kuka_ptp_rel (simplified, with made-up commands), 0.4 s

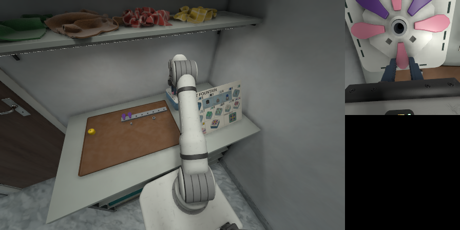R joints 19 51 64 0 64 -111, 711 -218 119, 0 0 -100, -100 -5 0, 27. Torso joints 516. Base. Camera -5 118 707, 61 -28 -74, -41 -91 0

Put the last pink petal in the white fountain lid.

PTP_REL {A1 -0.03, A2 -0.21, A3 0.38, A4 -0.05, A5 -0.25, A6 0.05}
GRIP(42.3)
